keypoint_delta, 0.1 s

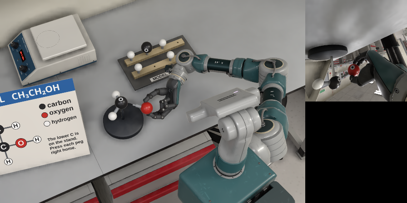R -31 1430 939, -83 -16 -54, 29 71 -65, 37, tips 15 19 124, 25 72 125, 6 71 125, -10 41 59, -21 40 54. Camera 1528, -1 83 56, 100 1 0

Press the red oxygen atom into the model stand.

R494499500506509488497488508t501511498i499495499m499495499r500500500l500500501
